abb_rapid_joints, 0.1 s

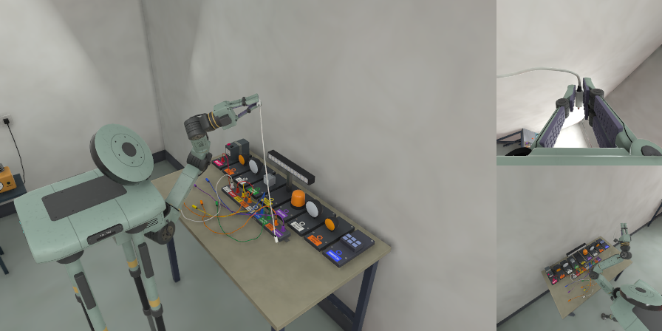R joints -20 121 25 97 137 70 -134, 569 -254 764, 72 -55 42, -38 19 90, 12. Torso joints 615. Base. Camera -179 -1234 1301, 49 68 -55, 80 -60 -1
MoveAbsJ [-20.1,121.0,25.4,97.3,136.7,69.8,-134.3], vmax, fine, tool0;
g_MoveTo 12.1;
Set_torso [614.7];
Set_base [0.0,0.0,0.0];

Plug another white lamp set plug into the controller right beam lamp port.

MoveAbsJ [-20.0,121.0,25.5,97.2,136.8,69.7,-134.4], vmax, fine, tool0;
g_MoveTo 0.4;
Set_base [-3.5,4.9,0.0];
